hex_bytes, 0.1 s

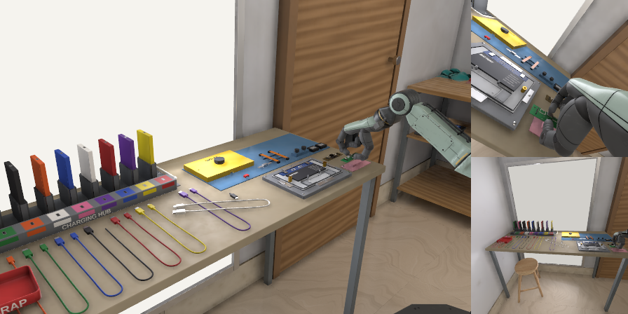R 396 549 1291, -6 100 6, -64 -8 76, 8, tips 22 36 129, 24 73 131, 8 54 77, -13 50 69. Base. Camera 1388, 1 39 92, 100 -1 0

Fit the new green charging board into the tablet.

90E7FC7F7800800800FFF800800800800800800800800800800800800800800800
